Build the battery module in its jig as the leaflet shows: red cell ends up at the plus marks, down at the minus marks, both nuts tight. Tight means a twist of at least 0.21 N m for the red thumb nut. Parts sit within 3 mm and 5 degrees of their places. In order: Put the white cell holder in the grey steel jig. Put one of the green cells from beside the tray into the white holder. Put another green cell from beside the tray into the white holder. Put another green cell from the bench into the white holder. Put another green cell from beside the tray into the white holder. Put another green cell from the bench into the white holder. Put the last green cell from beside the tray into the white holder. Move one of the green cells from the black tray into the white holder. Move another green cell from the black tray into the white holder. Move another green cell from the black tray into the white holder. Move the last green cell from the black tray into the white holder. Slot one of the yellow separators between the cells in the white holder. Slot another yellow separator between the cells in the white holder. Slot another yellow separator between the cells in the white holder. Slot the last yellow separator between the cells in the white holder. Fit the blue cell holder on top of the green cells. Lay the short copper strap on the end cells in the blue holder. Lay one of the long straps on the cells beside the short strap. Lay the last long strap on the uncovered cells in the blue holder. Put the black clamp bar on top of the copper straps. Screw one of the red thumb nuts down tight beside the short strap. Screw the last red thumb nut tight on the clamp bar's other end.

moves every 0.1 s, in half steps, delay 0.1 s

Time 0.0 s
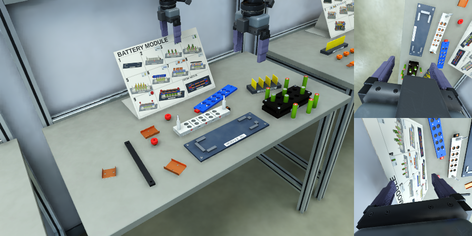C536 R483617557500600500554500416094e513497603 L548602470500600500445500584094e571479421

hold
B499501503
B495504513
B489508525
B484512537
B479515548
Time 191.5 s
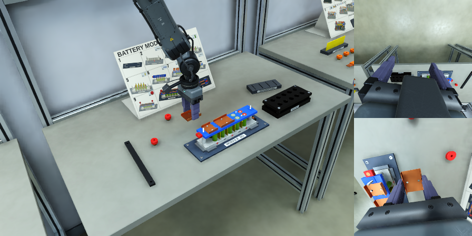C536 R503664482500600500446500584046e470531452 L624607427500600500406500465094e676484439

R603470496
R603470496
R601470497
R592474497
R581480496
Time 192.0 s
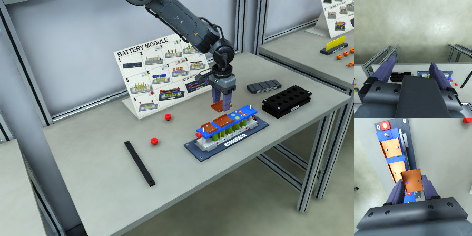C536 R532656481500600500446500584046e471539456 L624607427500600500407500465094e676484439

R559500498
R535520498
R515532499e512532507
R504538500
R502530499
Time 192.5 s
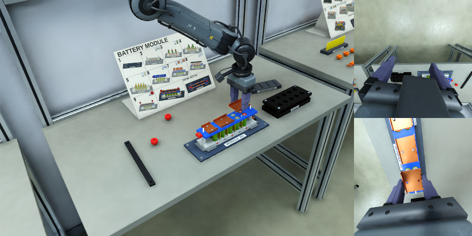C536 R546657480500600500446500584046e475551461 L624607427500600500406500465094e676485439

R498516501
R500510500
R500508500
hold
hold
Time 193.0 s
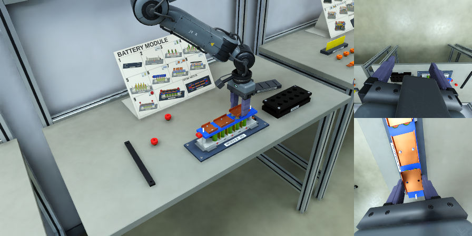C536 R546663481500600500446500584046e476554462 L624607427500600500406500465094e676485439

hold
R499506498
R496512497
R497514499
R499512498
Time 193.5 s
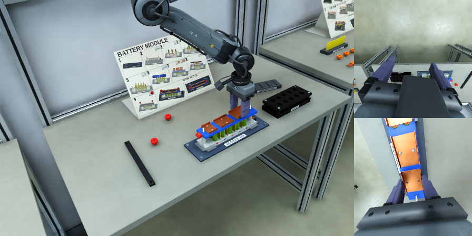C536 R545665480500600500446500584046e476554463 L624607427500600500407500465094e676485439

R500508500
R500502500
hold
hold
R500500500500500500512
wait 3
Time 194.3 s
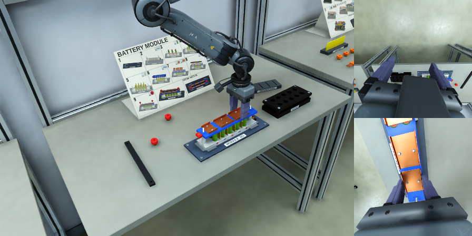C536 R545666480500600500446500584046e476555463 L624607427500600500406500465094e676485439

hold
hold
R500498500
R497484499500498500500
R491470495500496500500
R476470487500490500500
